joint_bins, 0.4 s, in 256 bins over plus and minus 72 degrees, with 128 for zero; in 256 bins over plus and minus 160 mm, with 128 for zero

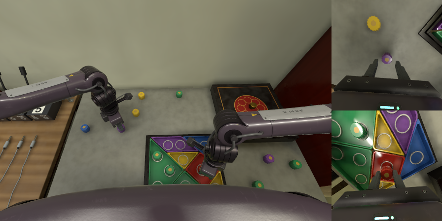R joints 75 49 -110 132 -72 -29 109, 262 -162 877, 0 0 -100, 87 -49 0, 35. L joints 72 44 -94 92 -73 -13 76, 470 212 864, 0 0 -100, -87 -50 0, 50. Torso joints 801. Base. Camera 126 -2 1499, 55 -1 -84, -3 -100 0

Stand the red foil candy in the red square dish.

123 127 126 122 134 123 121 76 124 126 127 123 133 126 125 115 128 128 128 128
